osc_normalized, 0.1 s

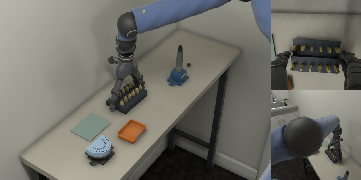R 867 -86 33, 1 1 -100, 20 -98 -1, 152, tips 0 -92 177, 15 90 178, -15 90 178. Base. Camera -181 795 1126, 59 -52 -62, -67 -75 0

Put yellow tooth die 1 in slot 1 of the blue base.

[0.001, -0.001, 0.065, 0.000, 0.000, 0.000, -0.94, 0.000, 0.037, 0.000, 0.000, -0.037, 0.000, 0.000, -0.037, 0.000, 0.000, 0.000, 0.000]
